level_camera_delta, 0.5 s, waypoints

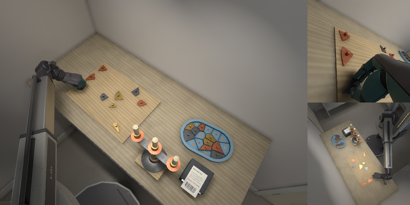R -459 938 648, -1 100 0, 98 1 21, 19, tips 15 31 122, 23 65 123, 6 65 123, -9 32 78, -18 32 70. Base. Camera 971, 1 87 49, 100 -1 0

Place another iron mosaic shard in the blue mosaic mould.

R500500500500500500485t500508500i500494499m500489500r500500499l500500500 B500500500
